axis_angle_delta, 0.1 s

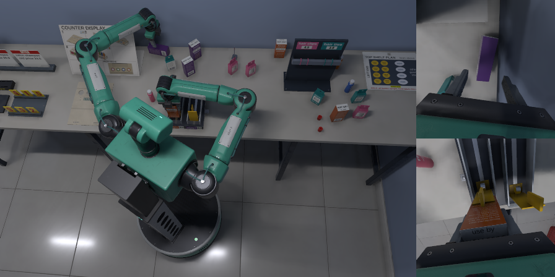R 347 152 166, 0 0 -100, 49 -87 0, 57. L 674 515 133, 11 4 -99, 95 30 12, 69. Base. Camera -192 -544 1658, 30 27 -91, 56 -83 -6

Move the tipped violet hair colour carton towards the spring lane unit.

right position: 0.0 0.1 -1.6; rotation: 0.37 -0.58 -0.73 0.3; gripper: 5.4
left position: 0.0 0.0 0.0
base: 0.0 0.0 0.0
